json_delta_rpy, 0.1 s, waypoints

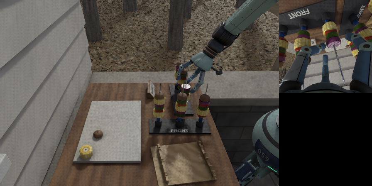R 216 -365 147, 51 -14 -85, 80 45 40, 56, tips 0 -8 147, 55 32 146, -33 19 147. Base. Camera 724 314 656, -31 -76 -57, -92 38 -1

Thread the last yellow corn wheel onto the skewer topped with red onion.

{"arm": {"position": {"x": 9.2, "y": -3.8, "z": 30.0}, "rotation": {"roll": 0.0, "pitch": 0.0, "yaw": 0.2}, "thumb": {"thumb_x": 0.0, "thumb_y": -0.1, "thumb_z": 0.0}, "index": {"index_x": 0.7, "index_y": -0.1, "index_z": -0.1}, "middle": {"middle_x": -0.3, "middle_y": 0.0, "middle_z": 0.1}}, "base": {"forward": 0.9, "left": 0.3, "turn_left": 0.0}}
